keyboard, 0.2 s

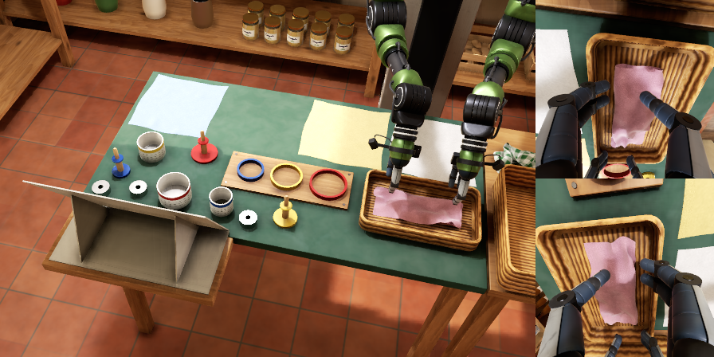R 353 1113 938, -1 100 -4, 23 5 97, 41, tips 0 -29 145, 12 29 147, -12 29 147. L 516 1112 900, 0 100 -4, -22 -4 -97, 41, tips 0 30 145, 12 -29 147, -12 -28 147. Base. Camera 1187, 1 76 65, 100 -1 0

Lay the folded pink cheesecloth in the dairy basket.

R> a1 r8 s7 x1 L> a1 r7 s7 x1 index 0 1 0
